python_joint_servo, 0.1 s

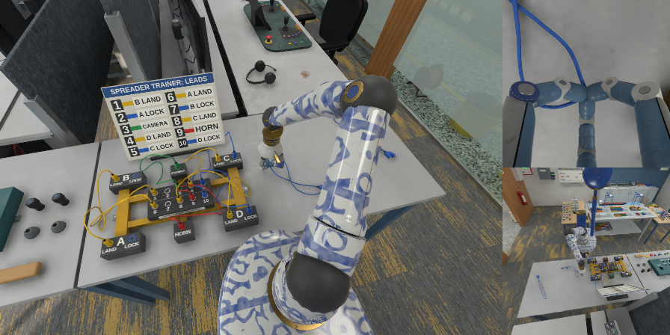R joints 39 54 42 103 -51 44 -35, 523 -58 836, 0 1 -100, 41 91 0, 0, tips 0 -8 133, 7 4 133, -5 4 132. Torso joints 570. Base. Camera 11 134 1584, 56 -13 -81, -23 -97 0
arm.servo_j([0.672, 0.951, 0.736, 1.794, -0.890, 0.772, -0.605])
arm.gripper.move(0.000)
arm.move_thumb(0.000, -0.008, 0.133)
arm.move_index(0.007, 0.004, 0.133)
arm.move_middle(-0.005, 0.004, 0.132)
torso.move(0.570)
base.move(0.000, 0.000, 0.000)

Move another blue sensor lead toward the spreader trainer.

arm.gripper.move(0.050)
arm.move_thumb(0.000, -0.045, 0.151)
arm.move_index(0.040, 0.023, 0.151)
arm.move_middle(-0.040, 0.023, 0.152)
